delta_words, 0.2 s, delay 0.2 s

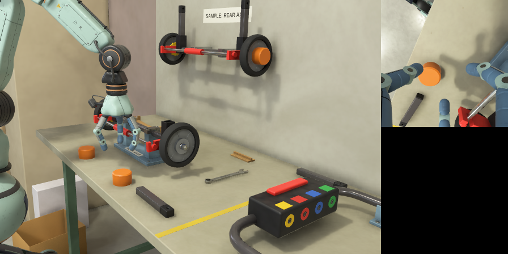R -206 318 998, 1 100 0, 81 -1 59, 73, tips 0 -45 146, 39 22 146, -39 22 146. Base. Camera 422, 1 25 97, 100 -2 0

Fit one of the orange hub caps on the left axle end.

R right 16 down 35 near 49 tipaway 0 open 1t500500500i500500500m500500500 B500500500
